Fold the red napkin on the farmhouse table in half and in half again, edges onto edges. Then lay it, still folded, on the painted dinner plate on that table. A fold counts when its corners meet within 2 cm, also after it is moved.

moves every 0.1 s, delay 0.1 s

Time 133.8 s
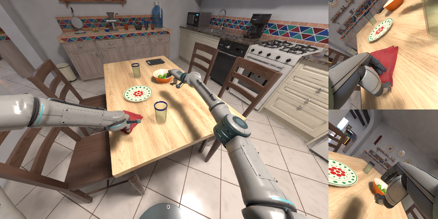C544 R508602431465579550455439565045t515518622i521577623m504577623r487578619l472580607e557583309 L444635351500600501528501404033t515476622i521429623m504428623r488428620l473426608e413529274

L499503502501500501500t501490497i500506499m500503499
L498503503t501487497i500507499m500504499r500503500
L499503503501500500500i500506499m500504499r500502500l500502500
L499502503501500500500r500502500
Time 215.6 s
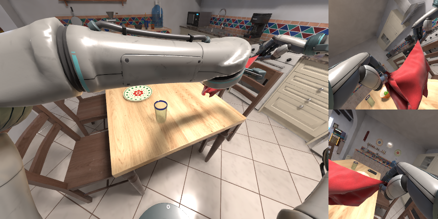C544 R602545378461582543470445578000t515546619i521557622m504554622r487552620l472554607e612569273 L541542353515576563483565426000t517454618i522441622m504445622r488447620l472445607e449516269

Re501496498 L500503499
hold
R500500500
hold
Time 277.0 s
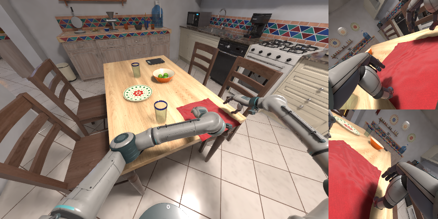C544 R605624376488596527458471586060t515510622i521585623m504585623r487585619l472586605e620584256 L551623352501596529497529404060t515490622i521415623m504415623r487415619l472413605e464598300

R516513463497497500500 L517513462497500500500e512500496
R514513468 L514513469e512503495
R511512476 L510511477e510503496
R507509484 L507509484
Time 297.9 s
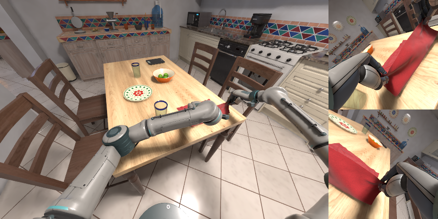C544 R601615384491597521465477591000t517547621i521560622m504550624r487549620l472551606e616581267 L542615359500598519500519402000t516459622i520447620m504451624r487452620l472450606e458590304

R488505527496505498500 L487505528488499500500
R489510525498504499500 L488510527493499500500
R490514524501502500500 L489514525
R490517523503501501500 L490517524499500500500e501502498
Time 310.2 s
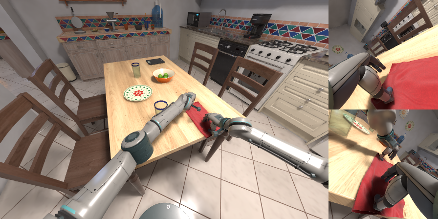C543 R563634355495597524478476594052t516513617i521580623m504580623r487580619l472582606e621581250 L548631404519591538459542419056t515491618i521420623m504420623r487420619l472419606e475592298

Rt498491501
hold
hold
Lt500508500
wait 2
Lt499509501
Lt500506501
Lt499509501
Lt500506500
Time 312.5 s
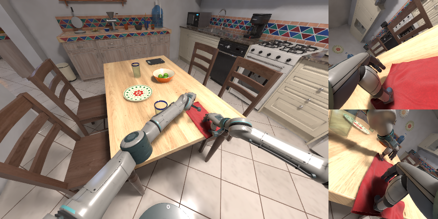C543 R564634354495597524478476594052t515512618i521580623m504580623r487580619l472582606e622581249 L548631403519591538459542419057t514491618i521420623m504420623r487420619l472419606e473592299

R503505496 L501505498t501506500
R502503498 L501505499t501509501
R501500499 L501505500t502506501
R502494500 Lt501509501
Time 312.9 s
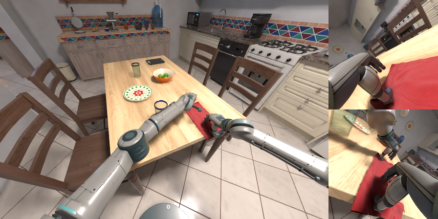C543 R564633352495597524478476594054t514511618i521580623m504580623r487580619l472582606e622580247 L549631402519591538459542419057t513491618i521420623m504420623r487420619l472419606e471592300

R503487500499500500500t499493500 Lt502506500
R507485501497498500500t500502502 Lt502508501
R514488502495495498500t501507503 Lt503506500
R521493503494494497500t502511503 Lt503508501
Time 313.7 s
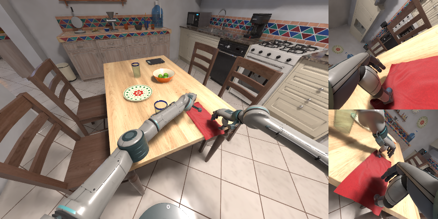C543 R577626352498600508465492593050t515515622i521580623m504580623r487580619l472582606e622579248 L548631402519591538459542419057t513491618i521420623m504420623r487420619l472419606e471592300

R526499503491492497500 Lt504506501
R522499502493493497500 Lt503509501
R515499502495495497500 Lt504506500
R509500501497497498500
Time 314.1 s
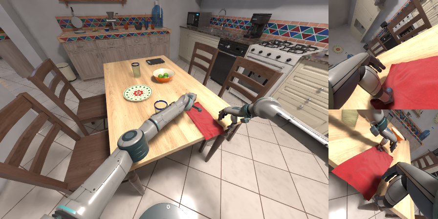C543 R587625353502600496454505589050t515515622i521580623m504580623r487580619l472582606e621579251 L548631402519591538459542419057t514492618i521420623m504420623r487420619l472419606e471592300

Lt503508501
R501501501499500500500 L501504500t503506501
Lt503508501
Lt503506500
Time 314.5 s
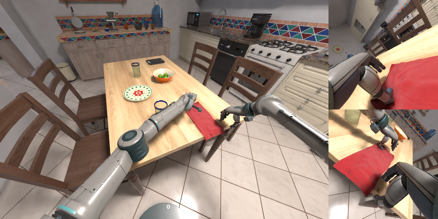C543 R589625353503600494453507588050t515515622i521580623m504580623r487580619l472582606e621579252 L549631402519591538459542419057t515492618i521420623m504420623r487420619l472419606e471592300

L500505501t502508501
Lt503505500
Lt502508501
Lt502505500
Lt501508501
Lt502505500
Lt501508501
Lt502505501
Lt501508501
Lt502506500
Lt502508501
Lt502506500
Lt501508501
Lt502505500
Lt501508501
Lt502505500
Lt502508501
Lt502505500
Lt501508501
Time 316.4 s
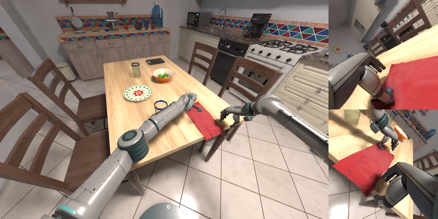C543 R589625353503600494453507588050t515515622i521580623m504580623r487580619l472582606e621579252 L549631402519591538459542419057t515492618i521420623m504420623r487420619l472419606e471592300

Lt502506500
Lt502508501
Lt502505501
Lt501508501
R501500501t500495500i500505500m500505500r500505500l500504499 L500504501t501507503i500499500m500501500r500498500l500497500
R501497500502499501500 L500499501t500504504i500501500m500502500r500505500l500504501
R501493500505498503500 L501493499i500495500m500495500r500495500l500495499
R501491499507498505500 L502488492500499500500t500501502
R500492497508497506500i500501500 L503484481500497500500t500497500
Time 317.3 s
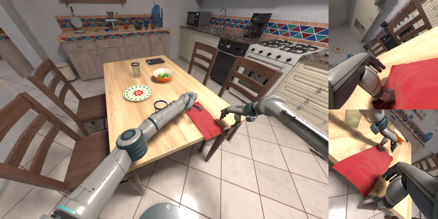C544 R589623352499600500451500587059t515510622i521584623m504585623r487585619l472586605e621579248 L549628400519591537459542419064t515495622i521416623m504417623r487417619l472416606e468591301

R498496495509497506500 L503488467501494500500m500501500r500499500l500499500
R498501495509497505500 L505495456501493500500t500495500i500502500m500505500r500507500l500506502e472502506
R499505495508497505500 L506499451500492500500t500498500i499500500m500499500r500499500l500499500e481501504
R499506495508497506500 L507500450499491500500i500499500r500498500e488496502
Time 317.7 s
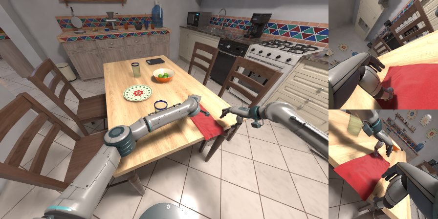C544 R588623351491599513447485583060t515510622i521585623m504585623r487585619l472586605e622578242 L551625383515590540468543416058t515490622i521416623m504418623r487419619l472417606e457591304

R498506494508497506500 L507501448499491500500i500499500e495492502
R497504494508496505500 L506500449499492500500e502490502
R498505495508496505500 L506500449499492501500e507487501
R498505495509497506500 L507500449499491501500e512487499
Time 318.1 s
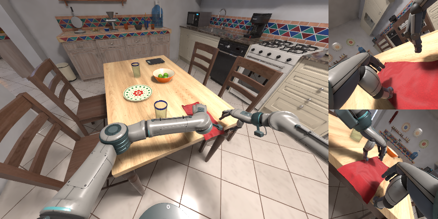C544 R586624349482595524444470578060t515510622i521585623m504585623r487585619l472586605e622578236 L553624361510590542479543412060t515490622i521415623m504415623r487415619l472413605e456587304

R498505495508497506500 L509501451499492501500
R498506494507498504500 L511502452499493501500
R496508492505499503500 L514507459500495501500
R495508489 L518510468500497501500
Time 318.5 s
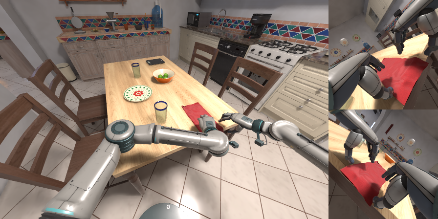C544 R585628347475591532444459572060t515510622i521585623m504585623r487585619l472586605e622578233 L556626343506590542488543410060t515490622i521415623m504415623r487415619l472413605e461584304

R495507490 L518509477e523503493
R496505492 L514507484
R497503496500499500500 L508505492
hold
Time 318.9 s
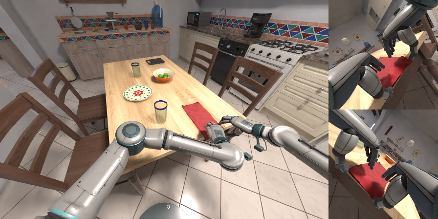C544 R583629343474591533444458571060t515510622i521585623m504585623r487585619l472586605e622578229 L563629334505590543489543410060t515490622i521415623m504415623r487415619l472413605e471583301

R500501500 L500500500
hold
L500501500
R499505499 L501506500
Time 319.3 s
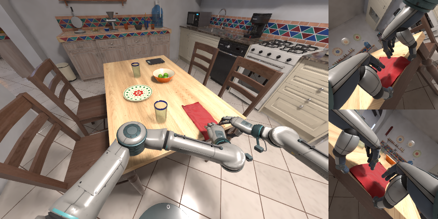C544 R583630343474591533444458571060t515510622i521585623m504585623r487585619l472586605e622578229 L563629334505590542489543410060t515490622i521415623m504415623r487415619l472413605e471583301

R497511499501500501500 L502511500
R496517498502500502500 L502516501503500499500
R496520498504501503500 L502520501506500499500
R498519499508500506500 L501519500510500499500
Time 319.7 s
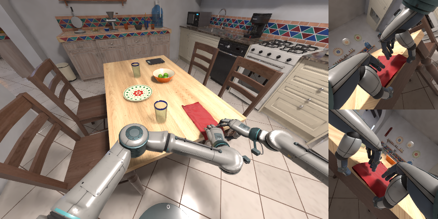C544 R581636342471589536446454570060t515510622i521585623m504585623r487585619l472586605e622580229 L564636334506589546490546412060t515490622i521415623m504415623r487415619l472413605e473586300

R500516500511500508500 L499516500513500498500
R501512503511501508500 L497512502513500498500e506506497
R499510506509500507500 L495510506512500499500e502510498
R496506512505500504500 L493506512507500499500e493514501
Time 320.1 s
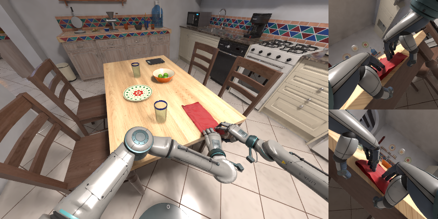C544 R580641344461578549452437562060t515510622i521585623m504585623r487585619l472586605e621587229 L563640336508578562491563423061t515490622i521414623m504414623r487415619l472413605e475588299

R493503517502500501500 L492504517e489511503
R493502516 L492503519e491507503
R496501512t500503500i500497500m500497500r500498500l500498501 L494502514t500497500i500505500m500505500r500502500l500503501e491502503
R498497505t500506499m500498500r500495500l500495501 L496498507t500495499i500502500m500501499r500504500l500504501e496501502
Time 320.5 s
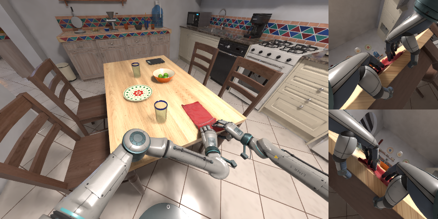C544 R578641350460577551453436560060t515510622i521585623m504585623r487585619l472586605e622586236 L560641342508576564491565424061t515489622i521414623m504413623r487415619l472414605e472591300

R500492500t500504500i500496500m500497500r500496500l500497501 L498494501t500496500i500503500m500503500l500503501
R502490497i500498500m500499500r500495500l500496501 L500491497t500497500i500505500m500505500r500503500l500503501
R502489495t500505500i500497500m500498500 L501489495r500505500l500503501
R502489496t500502500i500495500m500495500r500497500l500497501 L501489496i500505500m500505500l500504501
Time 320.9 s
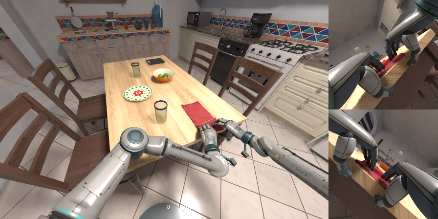C544 R578638349460577551453436560052t515515622i521581623m504583623r487579619l472581607e622586234 L560638341508577564491564424051t515485622i521419623m504419623r487420619l472418606e471589300

R502489497t500502500i500495500r500495500l501496501 L500489497t500498500i500505500m500505500r500505500l500505501
R501489499t500501500i500495500m500495500r500496500 L499489499t500498500i500505500m500505500
R501490500t500506500i500495500m500495500r500495500l500495501 L498490500t500503500i500505500m500505500r500505500l500505501
Rt500502500i500495500m500495500 L499494500i500505500m500505500
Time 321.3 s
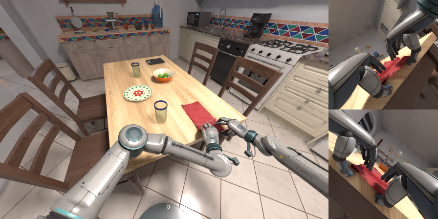C544 R579633348461577550453436561042t515518622i521575623m504576623r487574619l473576607e622586231 L560633340508577564491564424044t515484622i521425623m504425623r487425619l472424607e470586301

Rt500506500i500495500m500495500r500495500l500495500 L499499499t500497500i500502500m500501500r500505500l500505500
R501501499i500495500m500495500 Lt500497500i500504500m500503500
R501502498t500505500i500495500m500495500r500495500l500496500 L500502498t500489500i500506500m500505500r500505500l500504500
R502502498t500505500i500496500m500495500r500496500l500496500 L500502497t500488500r500504500l500504500
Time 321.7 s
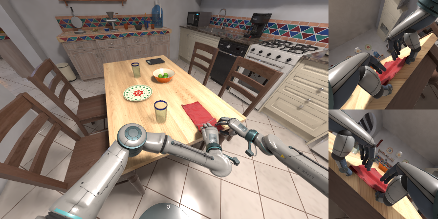C544 R579633348461577550453436560030t515524622i521569623m504570623r487569619l472571608e622586231 L559633340508577564491564424037t515481622i521430623m504429623r487431619l472429608e470586301

R502502498t500505500i500495500m500495500r500495500l500494500 L500502497t500487500i500506500m500505500r500505500l500506500
R502502498t499505500i500496500m500495500r500496500l500496500 L499502498t500495500i500505500m500505500r500504500
R501502499t499505500i500495500m500495500r500495500l500495500 L499502498t500495500i500506499m500505500r500505500l501505500
R501502499t500505500i500496499m500495500r500496500 L500502498t500495500m500505500r500504500
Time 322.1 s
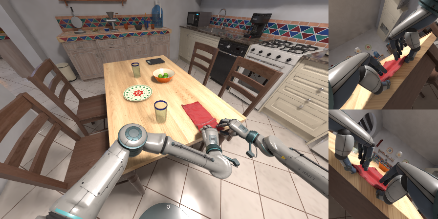C544 R580634347461577550453436560019t515530622i521563623m504564623r487563619l472565608e622586230 L559634339508577564491564424019t515471622i521437623m504436623r487436619l472435608e470586301

R502502498t500505500i500495499m500495500r500495500l500496500 L500503498i500504499m500505500r500505500l500504500
R502502498t500505500m500495500l500496500 L500503498t500495500i500501500m500505500r500504500l500504500
R501502498t500505500i500499500m500495500r500495500l500496500 L500502497t500495500m500505500r500505500l500504500
R501502499t500505500m500495500r500495500l500496500 L500501497t500495500m500505500r500505500l500504500
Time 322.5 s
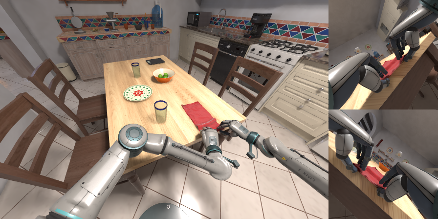C544 R581635346461577550453436561008t515536622i521559622m504558623r487558619l472560608e621586229 L559635338508577563491564424009t515464622i521440622m504442623r487442619l472440608e471586301

R501502499t500505500m500495500r500495500l500496500 L500501498t500495500i500503500m500505500r500505500l500505499
R501501499t500505500i500496499m500495500r500495500l500495499 Lt499495500i500505499m500505500r500505500l500505499
Rt500505500m500495500r500495500l500495499 Lt499495500m500505500r500505500
R499498502t500505500m500495500r500495500l500495499 L499498502t500495500i500505499m500505500r500505500l500501500
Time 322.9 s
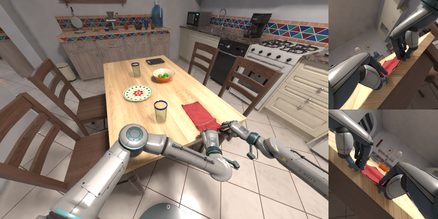C544 R581635346461577550453436560000t515541623i521557621m504552623r487552619l472554607e621587229 L559635337508577564491564424000t515459623i521444621m504447623r487448620l472446607e471586300

R497495505498500499500t500506499i500498499m500495499r500496500l501500500 L498495505498500501500t500494500i500505499m500505500r500504500
R496491509496500497500t500507499m500496499l501497499 L496492509496500501500t500494499i500505498
R494489512496500497500t500504498i500503501 L494489513494500501500t500497498i500505498m500503499l500503500
R492486515496500496500i500505502 L493487516494500501500t499488496i500502500m500502499l500504499e487502504
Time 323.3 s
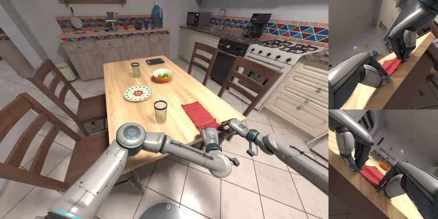C543 R580633349463580547451440563003t517533626i521555621m504548623r487548619l473551606e621584233 L558632340507580559490559420000t517461625i521450619m504452623r487452620l472446607e467585302

R492486517496500496500 L493487517494500500500t499484494i499502500m500503499l500504499e487501504
R494491512496500497500i500498500 L495491512495500500500i499503499e490498503
R498493506497500498500t498502499i500496499 L498493506497500500500t500490496i499503499m500502499e494498502
R499495503i500496499 L499496503e496499501
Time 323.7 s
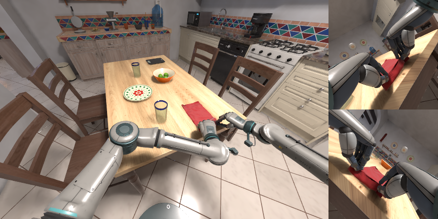C544 R578628354467585542448447567000t517541623i521557622m504549623r487548619l473550606e622582237 L556627345507585553490553416000t516457623i521448620m504452623r487452620l472450606e463584303

Ri500496499 Le500501500
Li500504499
Lt501489496m501503499
Ri500496499 Lt501488495i500505498
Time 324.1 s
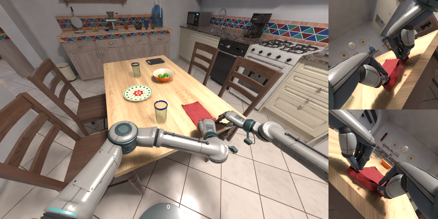C544 R577628354467585542448447567000t516541623i521555621m504549623r487548619l473550606e622582238 L556628345507585553490553416000t515457623i521448620m504452623r487452620l472450606e463585303

Rt499502499i500496499 Lt501487494m501503498
R500500499i500496499 L500499500t501486494i500506498m500504498
R500499499i500496499 Lt501485493i499507498
R500499499i500496499 Lm500504498
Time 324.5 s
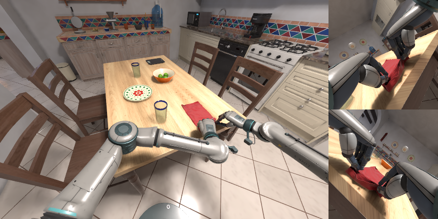C544 R577628354467585542448447567000t516540623i521554621m504548623r487548619l473550606e622582238 L556627345507585553490553416000t516456623i522448620m504453623r487452620l472450606e463585303

Ri500495499
Rt499504498i500499499
Rt500509497i499497499m500497499
Rt500514494i499495498m500496498 Lt500500499i501500500m500496500r500496500l500496501
Rt501516494i499493498 Li501499500
Rt501515494m501496498
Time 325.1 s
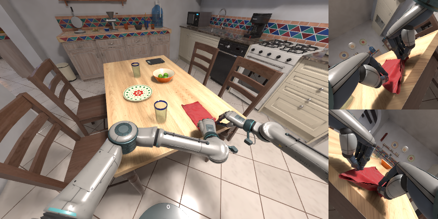C544 R577627354467585542448447567000t516540623i521553621m504548623r487548619l473550606e622582237 L556627345507585553490553416000t515458623i521448620m504451623r487450620l472448606e463585303

Lt500497499m500499500
Lt500495498i500501499
Li499502499
Lt500494498i499503499
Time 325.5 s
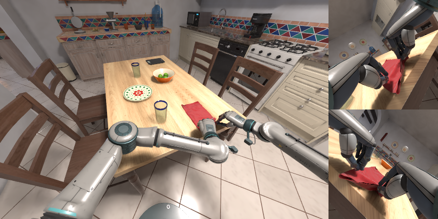C544 R577627354467585542448447567000t516540623i521553621m504548623r487548619l473550606e622582237 L556627345507585553490553416000t515457622i522447620m504449623r487448620l472446607e463585303

hold
R501502497 L501499497499500501500t501501499i500497501m500495500r500494501l499494501
R502504494 L501498494t500514500i500486502m500487501r500488501l499487501
R504506491 L502496489499500500500t500522500i501479503m500479501r500479500l500480500
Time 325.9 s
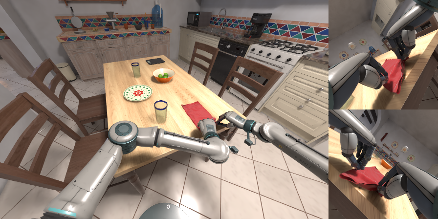C544 R578628353467585542448447567000t516540623i521553621m504548623r487548619l473550606e622582236 L556627344506585552490552415001t515460622i521443622m504444623r487443620l471441608e464584303

R506508488 L503495486498500500500t500520500i500483501m500484500r501485499
R506508487 L505495486498500500500i500490500m500488499r501492499l500490499
R506509486501500501500 L506496488498500500500t500500499i499501500m500499499r500500499l501499500
R505509488502500501500 L509500490498500500500t500509500i500491500m500490500r500489500l501492499
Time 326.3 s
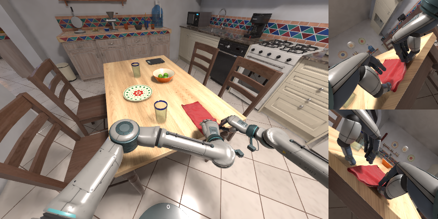C544 R580632347467584542448446566000t516540623i521553621m504548623r487548619l473550606e622583231 L558625338506587550490550414037t515478622i521426623m504427623r488428619l472425607e466582303

R505508490502500502500 L512503492498500501500t500517500i500484500m500483500r500481500l501485497
R505508490502500502500 L513504494498500501500r500484500
R504507491502500502500 L512504495498500500500r500491500l500491497
R503505493502500501500e499501494 L509503496r500497500
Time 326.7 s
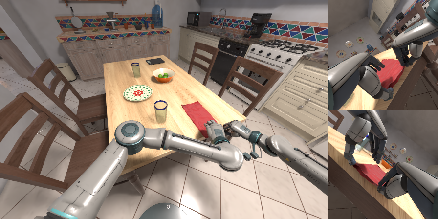C544 R582635343465582545450443565000t516540623i521553621m504548623r487548619l473550606e621585227 L562626335505588548489548413067t515493622i521412623m504412623r488412620l472412604e470582301

R502503495502500501500l501499500 L506502498i500499500
Rt500509496i500497499m500500499r500503500l500502501 L503501499
R500501500t500500498i500503501m499509501r500509501l499509502
Rt499494499i500508502m500514501r500511500l499511502 L500500500
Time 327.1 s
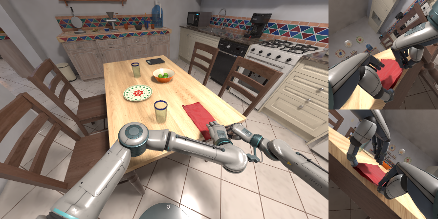C544 R583636341464581547450441564000t516540622i521554621m504550623r487551620l473552607e621585225 L565627334506588547490547413070t515495622i521410623m504410623r488410620l472409604e473583300

Rt499493500i500509502m500512500l500507501
Rr500507500l500506500
Ri500502500r500504500l501503500
Rm500500499l500504500
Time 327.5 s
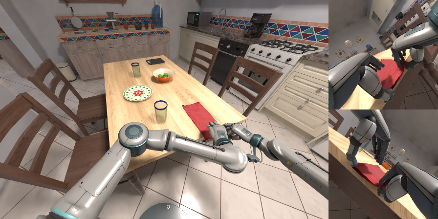C544 R583636342464581547450441564013t515534622i521562623m504562623r487561620l472562608e621585225 L565627334506588547490547413070t515495622i521410623m504410623r488410620l472409604e473583300

Rt500495500i500504501m500504500r500505500l500507500
Rm500504500
R500499499t500494500i500505500m500506500r500506500l500506500
R501498497t501495500i500505500m500505500r500506500l500505500
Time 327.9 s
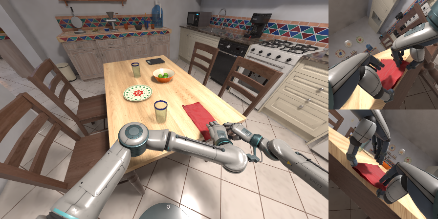C544 R583636341464581547450441564022t514529622i521566623m504566623r487566620l472569608e621585225 L565627334506588547490547413070t515495622i521410623m504410623r488410620l472409604e473583300

R502497495i500504500
R503495494t500493500i500507500m500506500r500506500l500506500
R504494493t500496500i500503500m500503500r500503500l500503500
R503492493t500492500i500507500m500508500r500507500l500507499
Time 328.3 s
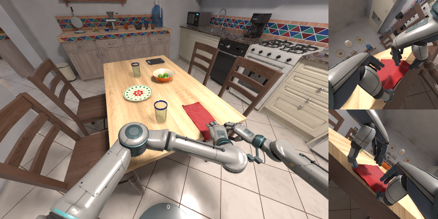C544 R584634339464581547450441564035t515523622i521573623m504572623r487573620l472575608e620585222 L565627334506588547490547413070t515495622i521410623m504410623r488410620l472409604e473583300

R501492494t500496500i500503500m500503500r500503500l500503500
R500493498499500499500t500486500i500514500m500514500r500514500l500511497
R498495502498500499500t500486500i500514499m500514500r500514500l501509498
R495495504496499498500l501508498
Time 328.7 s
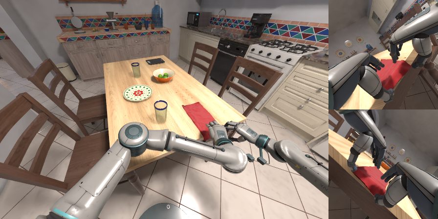C544 R584631338465582545450442565059t515511622i521585623m504585623r487585620l472584606e620584220 L565627334506588547490547413070t515495622i521410623m504410623r488410620l472409604e473583300

R494494506495499496500l500506498
R493493506495500496500
R493493506495500496500t500499500
R495494505496500497500
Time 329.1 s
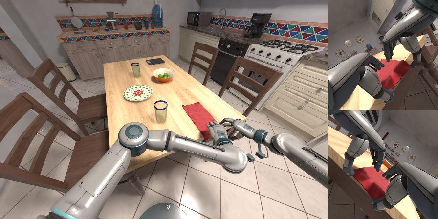C544 R581628340469587539446451568069t515506622i521590623m504590623r487590620l472590604e621580224 L565627334506588547490547413070t515495622i521410623m504410623r488410620l472409604e473583300

R497496504498500498500
R498498502
hold
hold
